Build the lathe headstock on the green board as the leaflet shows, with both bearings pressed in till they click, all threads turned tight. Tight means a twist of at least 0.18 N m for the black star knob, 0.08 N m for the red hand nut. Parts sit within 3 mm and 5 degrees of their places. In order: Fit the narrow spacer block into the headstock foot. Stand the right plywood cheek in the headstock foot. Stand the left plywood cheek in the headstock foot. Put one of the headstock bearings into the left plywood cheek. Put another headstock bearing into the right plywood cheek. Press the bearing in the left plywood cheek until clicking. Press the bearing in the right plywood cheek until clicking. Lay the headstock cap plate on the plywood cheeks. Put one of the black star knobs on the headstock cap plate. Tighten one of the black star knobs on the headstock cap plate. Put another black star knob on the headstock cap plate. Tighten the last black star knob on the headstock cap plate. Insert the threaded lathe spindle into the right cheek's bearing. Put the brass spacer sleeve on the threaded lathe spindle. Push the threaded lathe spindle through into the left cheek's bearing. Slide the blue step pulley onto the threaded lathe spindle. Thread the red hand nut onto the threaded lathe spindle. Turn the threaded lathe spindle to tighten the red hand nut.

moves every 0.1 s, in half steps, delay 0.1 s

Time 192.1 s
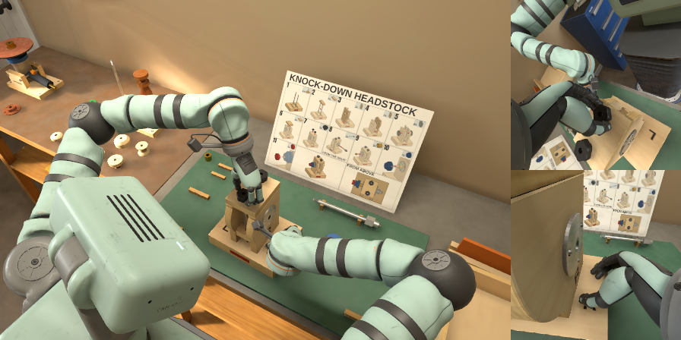C547 R510714382453582532575518564040t513513605i520565605m505565605e570642318 L492670385486597517437478575029t512482605i520441606m505441606e415633403

L500498500500504500500t502482495i499509498m500509497
L499498497500510500500
L499496497500524500500
L498496499500542500500
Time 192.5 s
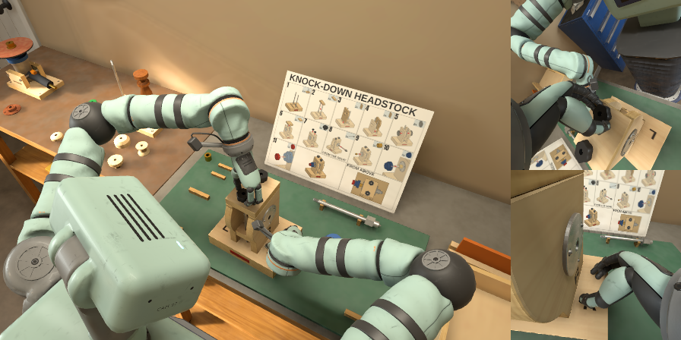C547 R510714382453582532575518564040t513513605i520565605m505565605e570642318 L492670385487598518442478578027t512481604i520441605m506442605e415633403

L496498498502566501500
L495498497502592501500
L495498497502608501500
L496498500500612500500
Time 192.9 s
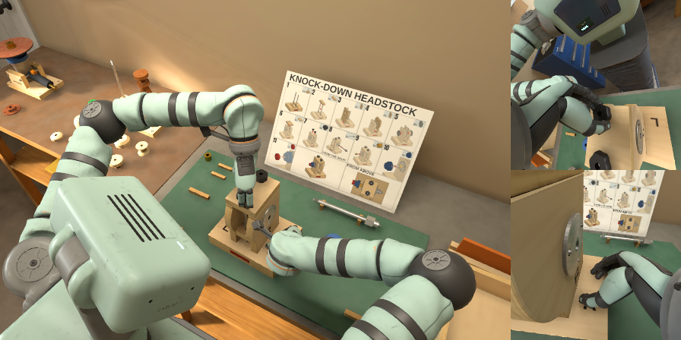C547 R510714382453582532575518564040t513513605i520565605m505565605e569642318 L492670385496597522484478596027t513481604i520441605m506442605e421630401

L495498502500614500500
L495498502500614500500
L496498503502614501500
L496498503501614498500
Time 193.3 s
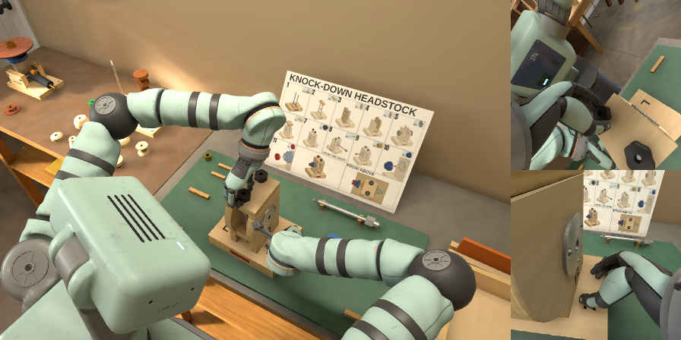C547 R510714382453582532575518564040t513513605i520565605m505565605e569642318 L492670385516598515570478568027t513481604i520441605m506442605e431622396

L497498505501614498500
L499498506500614500500
L500498504500614500500
L502498505501614498500
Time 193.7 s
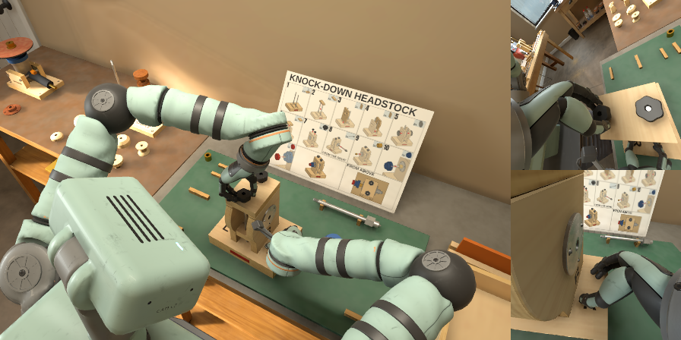C547 R510714382453582532575518564040t513513605i520565605m505566605e569642318 L492670385522598498597478490027t513481604i520441605m506442605e435612389

L502498505499614497500
L503498504498612499500
L504498504500612500500
L505498503500614500500
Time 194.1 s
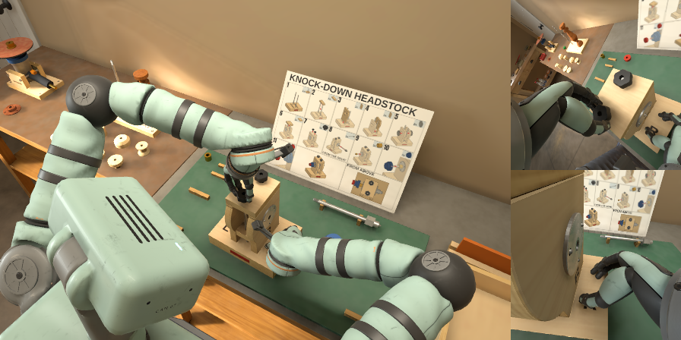C547 R510714382453582532575518564040t513513605i520565605m505566605e570642318 L492670385512598482555478419027t512481604i520441605m506442605e430606387

L506498501498614499500
L504498500498612499500
L505498498498612499500
Rm499509502 L506498496498612499500
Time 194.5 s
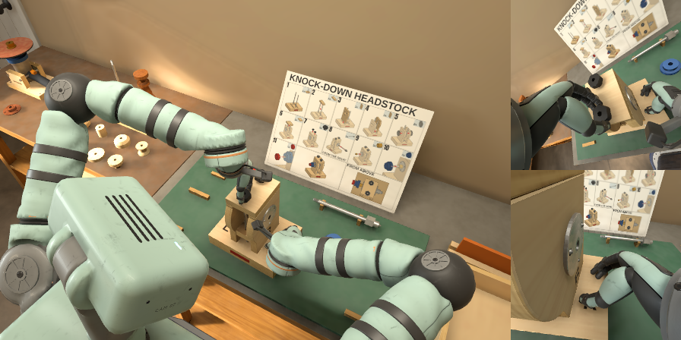C547 R510714382453582532575518564040t513513605i520565605m505566605e570642318 L492670385493598479473478406027t513481604i520441605m506442605e419607390

L504498496498612499500
L504498496497612501500
L504498496497588501500
L502498496498542499500
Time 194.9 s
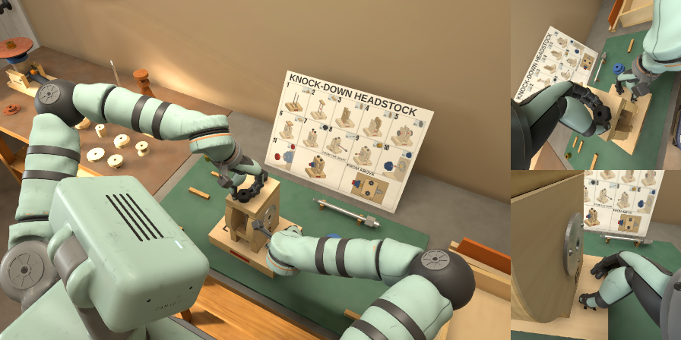C547 R510714382453582532575518564040t513513605i520565605m505566605e570642318 L492670385480597489416477450027t512481604i520441605m506442605e409614395

hold
Rm499509503
hold
L501498498500496500500t501491498i500504499m500504499
L501498498500492500500t500501500i500501500m500501500
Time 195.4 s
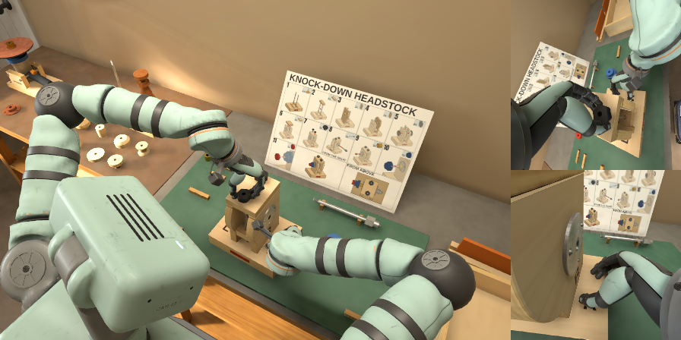C547 R510714382453582532575518564040t513513605i520565605m505566605e570642318 L492670385479598492408478467027t512481604i520442605m506442605e408616396

L501498498501490503500i500499500m500499500
L501498498501484503500t500501500i500498500m500498500
L498498499499472502500t500501500i500497500m500498500
L498498499500458500500t501502500i500497500m500497500
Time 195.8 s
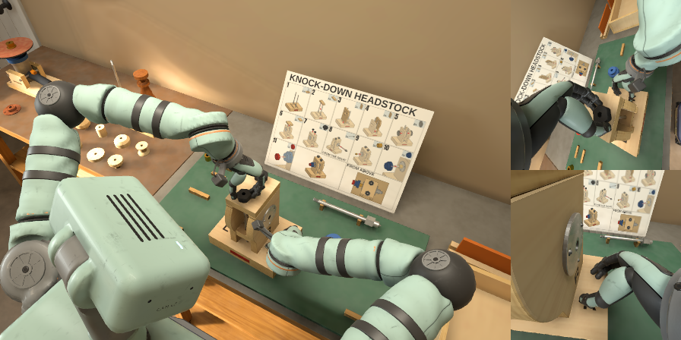C547 R510714382453582532575518564040t513513605i520565605m506566605e570642318 L493670385479597491411478461030t512484605i520441605m506441606e408615396

L497498501500436500500t501506500i500494500m500492500
Rm498509502 L497498501500412500500t501504500m500492499
L497498501500396500500m500495500
L497498501502390501500m500499500
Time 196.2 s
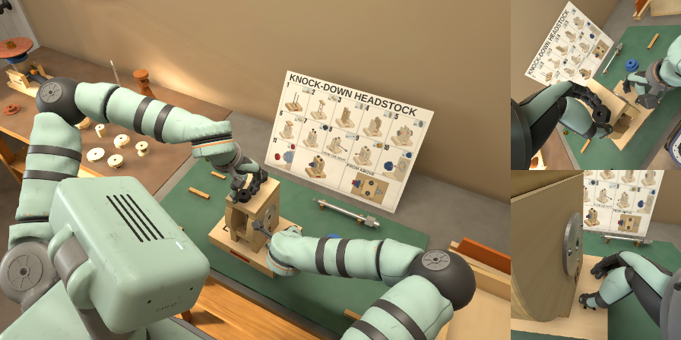C547 R510714382453582532575518564040t513513605i520565605m506566605e570642318 L492670385486597482441477423041t513488605i520435605m506434605e412611393

L497498501502390501500m500501500
L497498501500392500500
L496498500500392500500
L496500498501392503500
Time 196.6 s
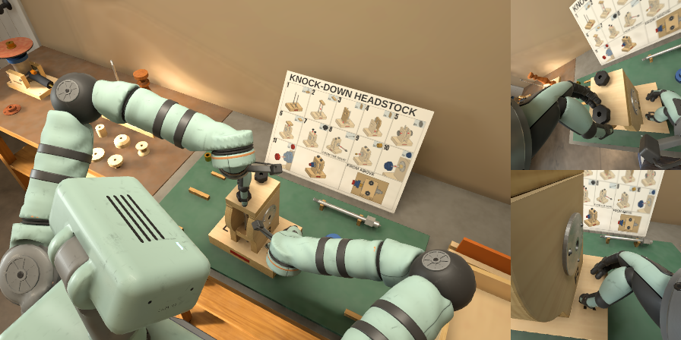C547 R510714382453582532575518564040t513513605i520565605m506566605e569642318 L492670385504597478518477404042t513488604i520434605m506433605e423606389

L497498496502392501500
L497498496500392500500
L497500496500394500500
L497500496500394500500
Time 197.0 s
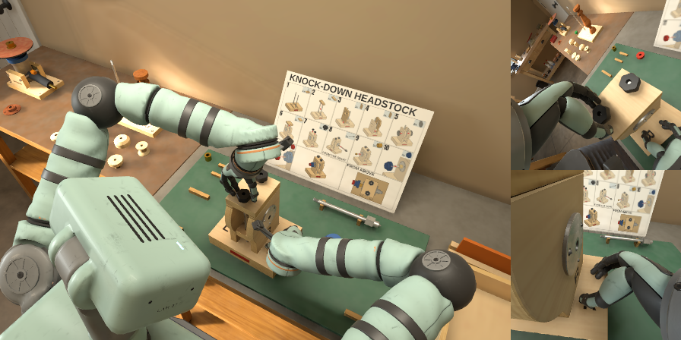C547 R510714382453582532575518564040t513513605i520565605m506566605e569642318 L492670385519597488583477449042t513488604i520434605m506433605e432608387

L497498496500394500500
L499498497500396500500e503544526
L501498498500394500500
L501498498500394500500
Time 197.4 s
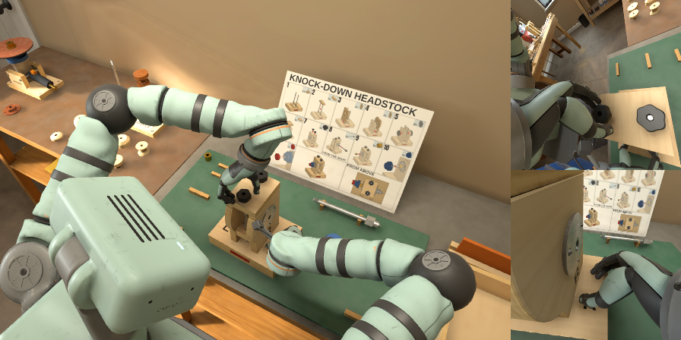C547 R510714382453582532575518564040t513513605i520565605m506566605e570642318 L492670385522597506594477526042t513488604i520434605m506433605e434615391

L501498498500394500500
L502500496500394500500
L501500498500394500500
L501498498500394500500
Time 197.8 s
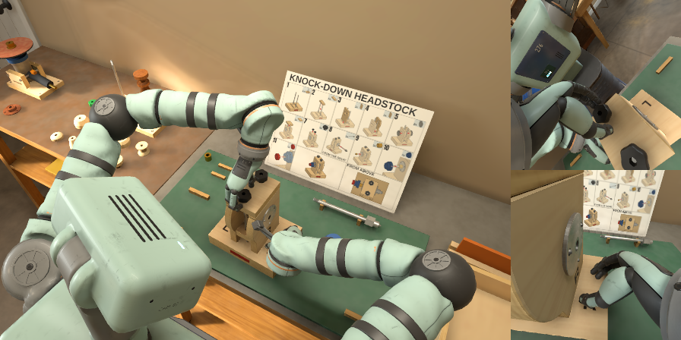C547 R510714382453582532575518564040t513513605i520565605m506566605e570642318 L492670385513597519554477581042t513488604i520434605m506433605e429625397

L503498499499392502500
L502498501499392502500
L502498501500394500500
Rm497509502 L502498501501394498500
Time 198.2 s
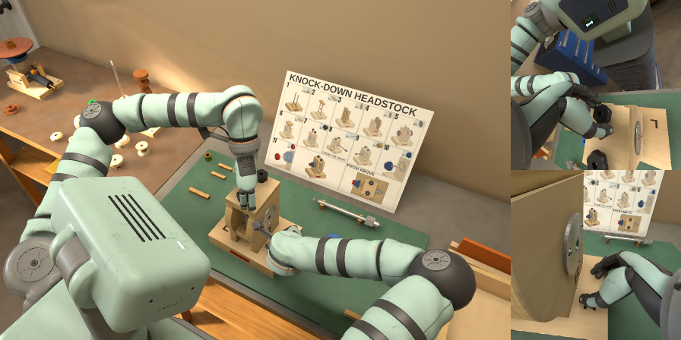C547 R510714382453582532575518564040t513513605i520565605m505566605e570642318 L492670385494597522477477595042t513488604i520434605m506433605e420632402

L502498501498418499500
L500498500498460499500
hold
Rm498508502
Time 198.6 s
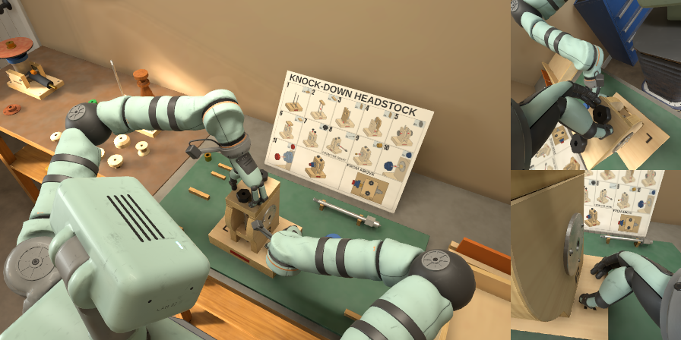C547 R510714382453582532575518564040t513513605i520565605m505566605e570642318 L492670385482597514423477559042t513488604i520434605m506433605e413633403

hold
Lt500495500i500505500m500505500
hold
Rm499508503 Lt500495500i500505500m500505500
Lt500496500i500505500m500505500
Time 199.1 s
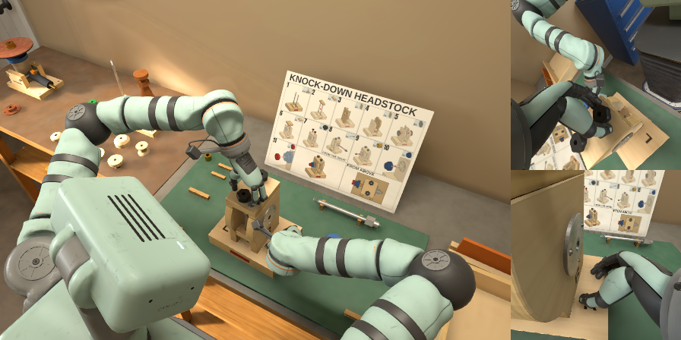C547 R510714382453582532575518564040t513513605i520565605m505566605e570642318 L492670385482597514423477559036t513486605i520437605m506436605e413633403

Lt500496500i500505500m500505500
Lt500501500i500505500m500505500
Lt500499500i500501500m500501500
L500498500t500493499i499503499m500502499
Lt501485497i499506498m500505498
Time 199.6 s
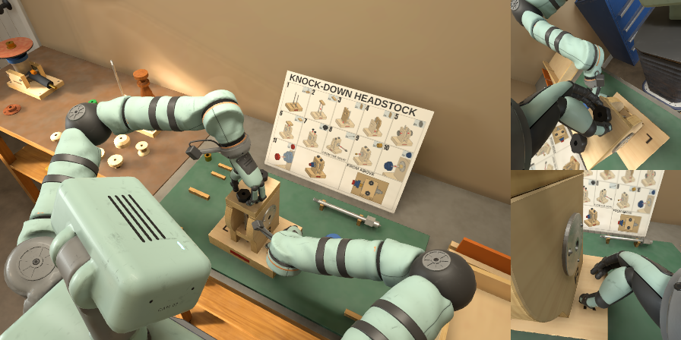C547 R511714382453582532575518564040t513513605i520565605m506565605e570642318 L492670385482597514423477559030t513484605i520441606m506441605e413633403

Rm498509502 Lt501482496i499508498m499507498
L500498500500504500500m499507498
L500498500500512500500t501483496i499509498m499508498
L501498498500524500500
L499498497500540500500
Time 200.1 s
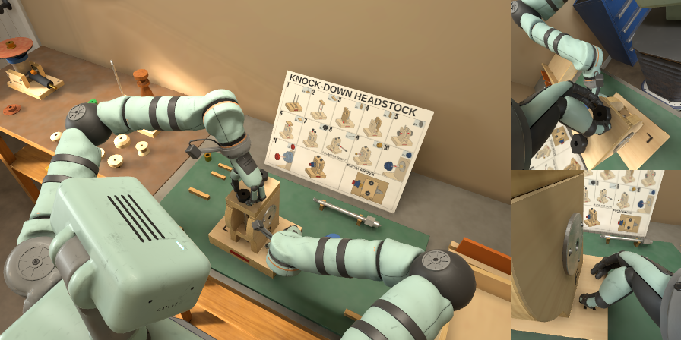C547 R510714382453582532575518564040t513513605i520565605m505566605e570642318 L492670385483597515425478562027t513482605i520442605m505442605e413633403

L498498499500564500500
L496498498499588502500t500488497i499507498m501504498
Rm498508502 L496498498502602501500
L496498498502608501500
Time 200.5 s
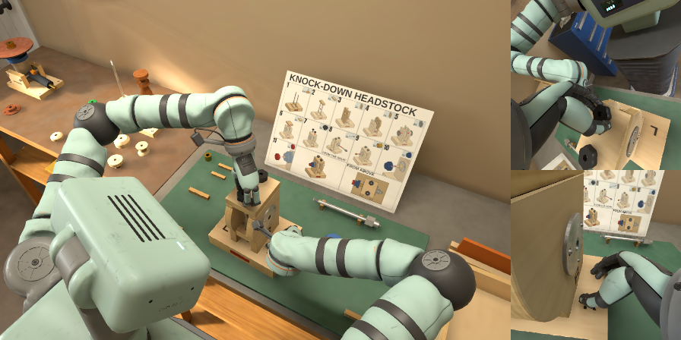C547 R510714382453582532575518564040t513513605i520565605m505566605e570642318 L492670385491598520462478590027t513482605i520442605m505442605e419633402

L496498500500608500500i499507499
L496498500500608500500t500487497m500506498
L497498501500608500500t500486497i499508498
L496498503500608500500t500485497i499509498m499507498
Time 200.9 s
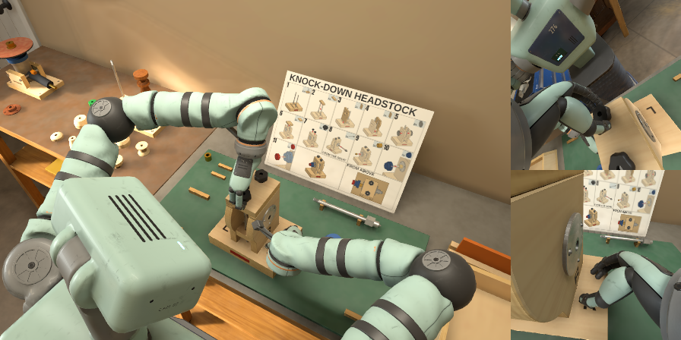C547 R510714382453582532575518564040t513513605i520565605m505565605e570642318 L492670385509598520540478589027t513482604i520441605m506441605e429626398

L498498504501608498500t500484496i499510498m499508498
L498498504501610498500
L498498504500610500500
L500498504500608500500t500487497i498509498m500506498
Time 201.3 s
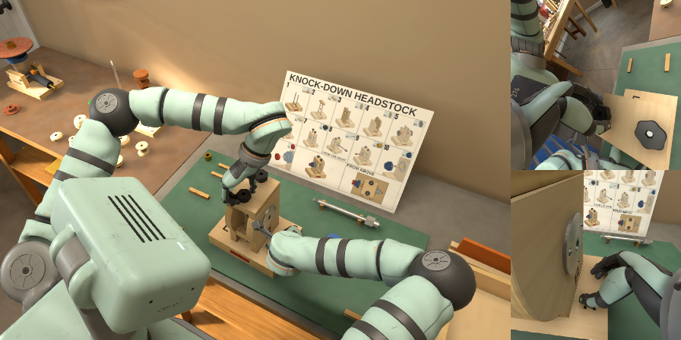C547 R510714382453582532575518564040t513513605i520565605m505566605e570642318 L492670385521598507593478531027t513481604i521441606m505442605e434616391

L501500503501608498500t500489497i498507498m500505498
L503500504501608498500t500488497i499508498
L503498504498608499500
L504498502498608499500t501486497m500506498
